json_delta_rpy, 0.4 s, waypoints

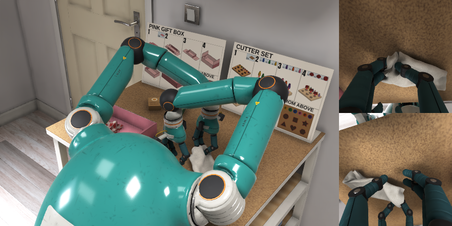R 328 68 79, 11 -2 -99, 22 98 0, 32, tips 0 -25 145, 12 24 146, -12 24 147. L 449 35 50, -8 2 -100, -17 -98 0, 0, tips 0 6 142, 12 -9 145, -12 -9 145. Base. Camera -496 -550 897, 67 53 -53, 62 -78 0

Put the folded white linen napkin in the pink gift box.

{"right": {"position": {"x": 0.6, "y": -1.0, "z": 3.0}, "rotation": {"roll": -0.4, "pitch": -1.3, "yaw": 0.0}, "grip": 0.29, "thumb": {"thumb_x": 0.0, "thumb_y": -3.0, "thumb_z": 0.0}, "index": {"index_x": 0.0, "index_y": 3.0, "index_z": 0.0}, "middle": {"middle_x": 0.0, "middle_y": 3.0, "middle_z": 0.0}}, "left": {"position": {"x": 1.3, "y": -0.5, "z": 4.6}, "thumb": {"thumb_x": 0.0, "thumb_y": -9.8, "thumb_z": -4.8}, "index": {"index_x": 0.0, "index_y": 9.2, "index_z": -4.2}, "middle": {"middle_x": 0.0, "middle_y": 9.6, "middle_z": -4.1}}, "base": {"forward": 0.0, "left": -0.1, "turn_left": 0.0}}
